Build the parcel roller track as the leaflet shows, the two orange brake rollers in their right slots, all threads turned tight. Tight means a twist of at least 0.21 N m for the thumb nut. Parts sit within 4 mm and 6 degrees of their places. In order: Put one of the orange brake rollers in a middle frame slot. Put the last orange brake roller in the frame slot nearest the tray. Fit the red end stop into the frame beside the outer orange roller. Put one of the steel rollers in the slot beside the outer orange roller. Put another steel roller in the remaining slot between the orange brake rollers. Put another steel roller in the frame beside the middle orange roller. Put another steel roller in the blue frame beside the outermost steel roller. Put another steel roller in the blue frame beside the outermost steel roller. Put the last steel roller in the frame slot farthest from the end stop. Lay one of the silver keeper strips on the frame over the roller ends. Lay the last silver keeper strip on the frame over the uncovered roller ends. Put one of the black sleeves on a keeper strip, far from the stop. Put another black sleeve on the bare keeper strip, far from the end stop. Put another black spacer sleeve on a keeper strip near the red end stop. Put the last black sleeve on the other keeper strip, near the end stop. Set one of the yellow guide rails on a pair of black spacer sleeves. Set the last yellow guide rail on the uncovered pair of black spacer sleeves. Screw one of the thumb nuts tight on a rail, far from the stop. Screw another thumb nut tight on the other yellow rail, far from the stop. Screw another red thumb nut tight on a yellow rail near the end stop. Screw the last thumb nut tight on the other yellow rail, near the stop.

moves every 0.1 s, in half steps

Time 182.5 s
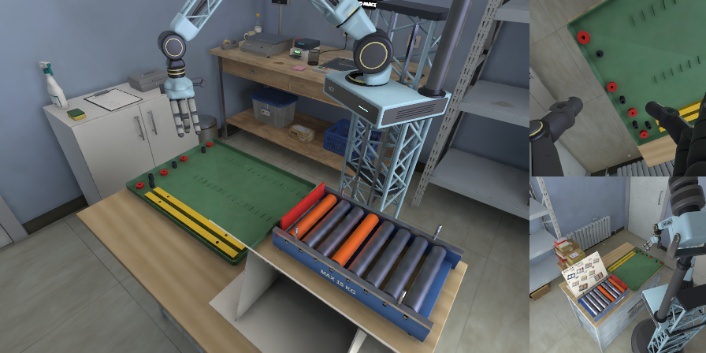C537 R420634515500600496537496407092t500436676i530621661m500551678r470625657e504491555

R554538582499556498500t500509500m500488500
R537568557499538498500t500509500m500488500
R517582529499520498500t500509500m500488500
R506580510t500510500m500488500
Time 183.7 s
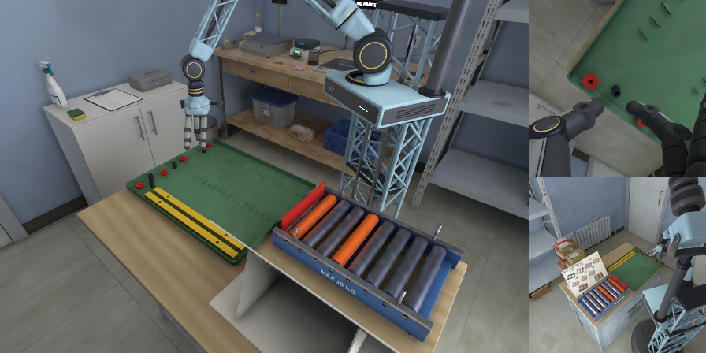C537 R430657531500600494499494400027t500469675i530620661m500520677r470624658e499498558

R500512500t500504501r500501499
R500522500
R500528500m500504501
R500526498t500501500
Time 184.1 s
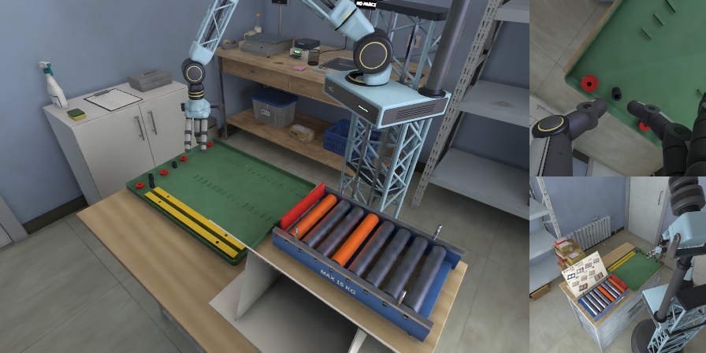C537 R430662531500600494499494400028t500473676i530620661m500524678r470625657e497501558

R500516498
R500508500
R501516502
R502530500
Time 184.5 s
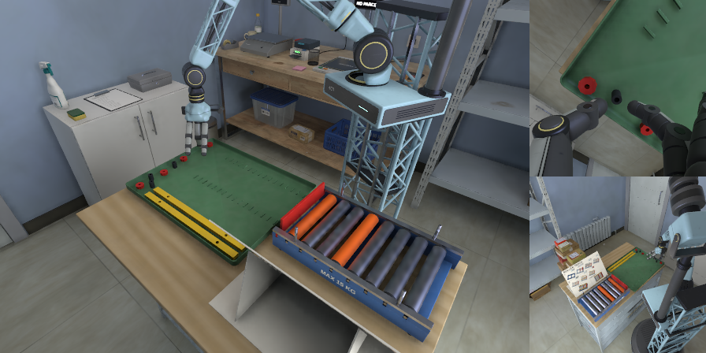C537 R430665531500600494499494400028t500473676i530620661m500524678r470625657e495503558

R500534500
R500530500
R500516500
R500506500
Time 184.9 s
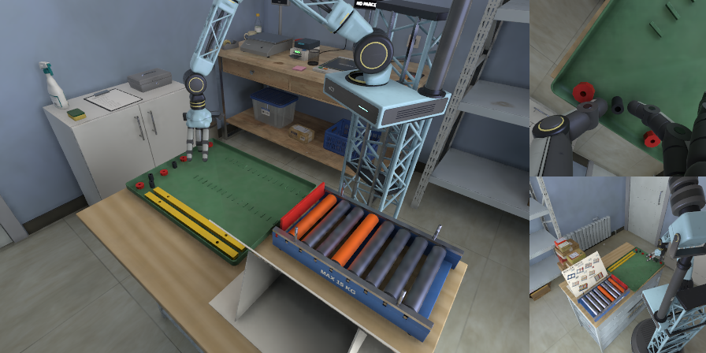C537 R430671531500600494499494400028t500473676i530620661m500524678r470625657e492507557

hold
Rt500502500m500499500
Rt500505500m500496500
Rt500505500
Rt500505500m500496500
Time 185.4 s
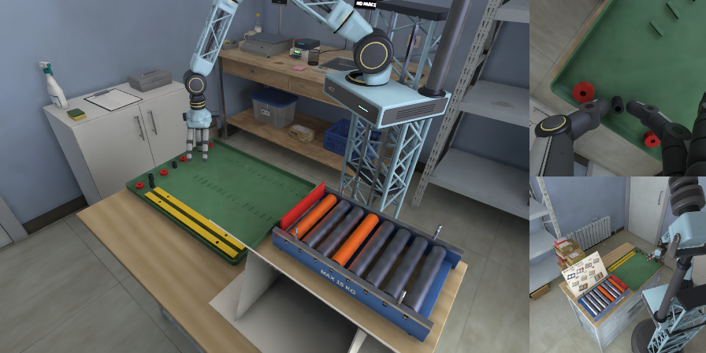C537 R430671531500600494499494400022t500476676i530620661m500522678r470625657e492507557

Rt500505500m500496500
Rt500505500m500496500
Rt500505500m500496500
Rt500505498m500493498r500499501
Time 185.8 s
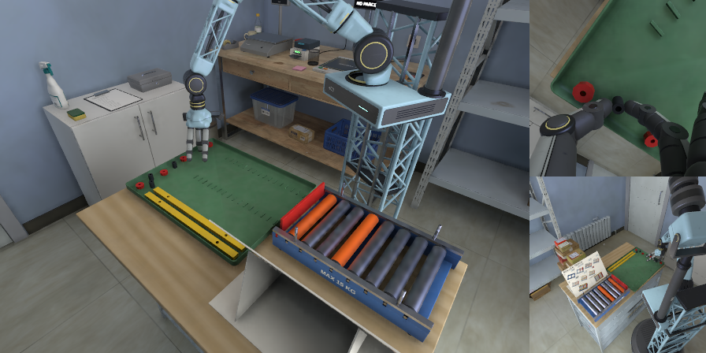C537 R430671531500600494499494400015t500481676i530620661m500519678r470625657e492507557

Rt500514494i500501499m500478490r500494505
Rt500523488i500498502m500464480r500493506
Rt500526486i500494504m500461477r500492506
Rt500526487i500493505m500461478r500492506
